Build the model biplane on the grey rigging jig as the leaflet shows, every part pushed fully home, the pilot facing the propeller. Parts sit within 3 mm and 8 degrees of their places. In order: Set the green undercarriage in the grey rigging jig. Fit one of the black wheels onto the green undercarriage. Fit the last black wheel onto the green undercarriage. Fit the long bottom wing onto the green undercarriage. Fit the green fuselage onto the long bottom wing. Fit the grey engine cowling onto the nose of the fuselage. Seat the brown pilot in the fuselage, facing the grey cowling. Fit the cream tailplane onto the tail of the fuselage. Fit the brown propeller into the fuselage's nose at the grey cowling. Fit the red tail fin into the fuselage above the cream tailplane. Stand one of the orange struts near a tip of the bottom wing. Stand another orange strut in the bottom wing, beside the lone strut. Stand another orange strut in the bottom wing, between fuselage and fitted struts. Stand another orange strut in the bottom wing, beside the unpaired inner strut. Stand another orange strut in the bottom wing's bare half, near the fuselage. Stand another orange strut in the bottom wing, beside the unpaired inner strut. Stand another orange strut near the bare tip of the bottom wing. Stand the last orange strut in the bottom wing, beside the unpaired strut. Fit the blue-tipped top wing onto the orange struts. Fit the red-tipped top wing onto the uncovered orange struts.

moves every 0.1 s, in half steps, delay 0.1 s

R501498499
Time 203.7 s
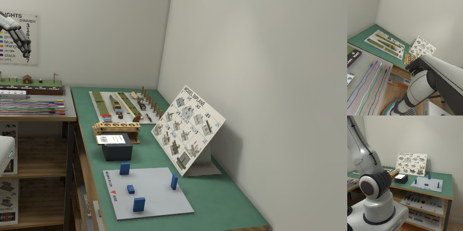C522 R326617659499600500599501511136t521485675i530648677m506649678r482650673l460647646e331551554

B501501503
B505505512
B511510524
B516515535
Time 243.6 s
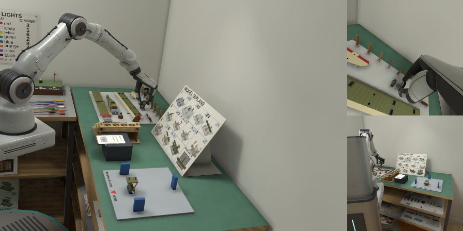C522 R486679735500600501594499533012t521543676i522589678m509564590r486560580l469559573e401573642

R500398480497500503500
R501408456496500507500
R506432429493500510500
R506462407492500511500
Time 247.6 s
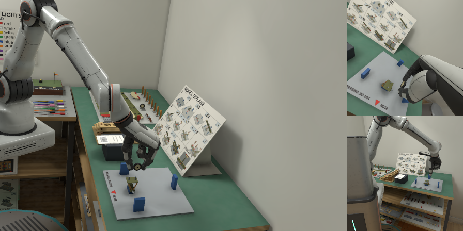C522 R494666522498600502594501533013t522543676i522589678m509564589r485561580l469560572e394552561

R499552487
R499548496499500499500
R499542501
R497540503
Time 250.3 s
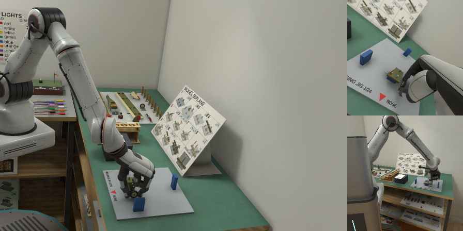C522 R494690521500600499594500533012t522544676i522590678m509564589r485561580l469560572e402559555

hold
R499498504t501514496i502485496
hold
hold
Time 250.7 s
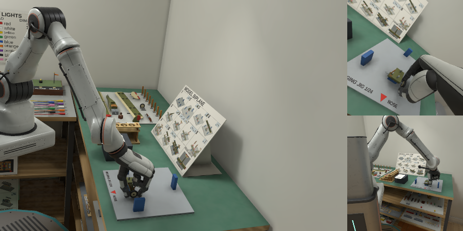C522 R493690522500600499594500533012t522544676i522590678m509564589r485561580l469560572e402558555

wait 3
R497498508
R494498514
R494498517
R494498514
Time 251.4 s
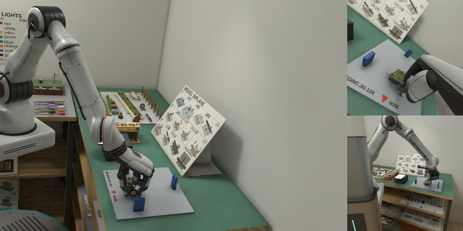C522 R493690524500600499595500533012t522544676i522590678m509564589r485561580l469560572e401558556

R496500510
hold
hold
hold
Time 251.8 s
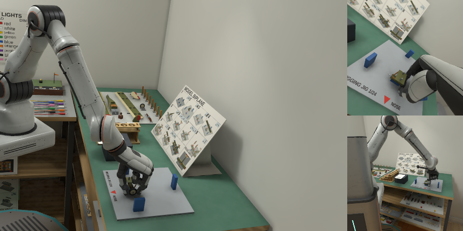C522 R492690525500600499594500533012t521544676i522590678m509564589r485561580l469560572e401557557

hold
hold
R499498504
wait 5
Rt501507498i501492498
Rt501500500i500499500
Rt500499500i500501500
Rt500499500i500502500
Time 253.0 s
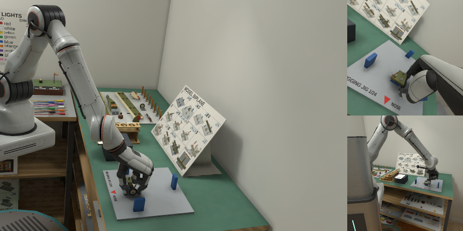C522 R492690525500600499594500533014t521542676i522591679m509564589r485561580l469560572e401557557

Rt500498500i500502500
Rt500498500i500502500
Rt501494500i500505500m500497504r500499502l501497503
Rt500495500m500499505r500497509l500498504
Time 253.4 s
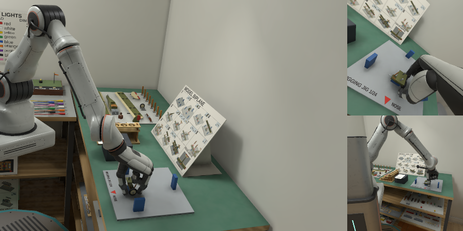C522 R492690525500600499594500533019t521539676i522595679m509563590r485560580l469559573e401557557

Rm500499511r500499507l501497508
Rt500499500m500499509r500499504l501499505
Rm500501506r500500503
Ri499499499m500500503r500500503l501500502
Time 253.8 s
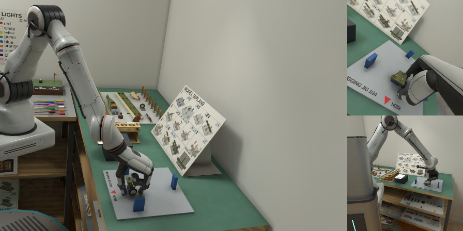C522 R492690525500600499594500533023t521536676i522598679m509562601r486558588l469556580e401557557

Rm500500503r500500503l501500502
Rr500500503l500500502
Rm499500503l500500503
R499490501r500499502
R499472501
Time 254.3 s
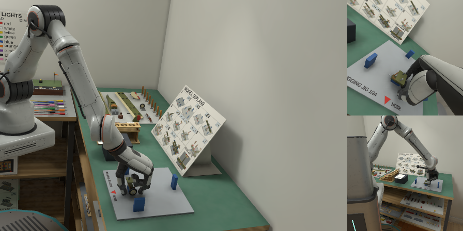C522 R492690525500600499594500533022t521536676i521597678m509562605r486558592l469556584e401557557

R499448501r500499501
R499422501
R500408506
R500398514500498503500
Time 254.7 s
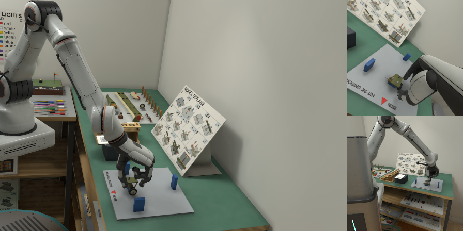C522 R492677525501600498594500533022t521536676i521598678m509561605r486557594l469556584e394552562

R499410538501494507500
R500436571503492511500
R501466595501490516500
R500486607503490517500
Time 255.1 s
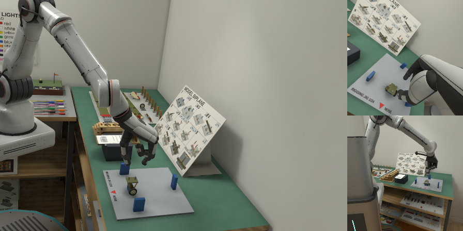C522 R492661536496600499593505537023t521536676i521598678m509561605r486557594l469556584e389548571

R498498612503490517500
R498500609501488516500i501499500
R500500610501488516500
R498498612501490516500
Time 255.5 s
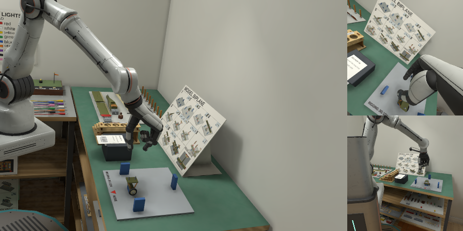C522 R491660560483599498588516545023t521536676i522598678m508562605r486557594l469556584e389547577

R497498610501492513500
R497498610499492510500i499500500
R498500609496494510500
R498498609494494511500
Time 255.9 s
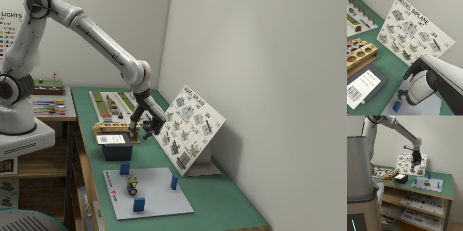C522 R490660584474596495583525550023t521536676i522598678m508562605r486557594l469556584e390547583

R498498609493494510500
R498498609493496507500
R496500612493498507500
R496500612492498506500
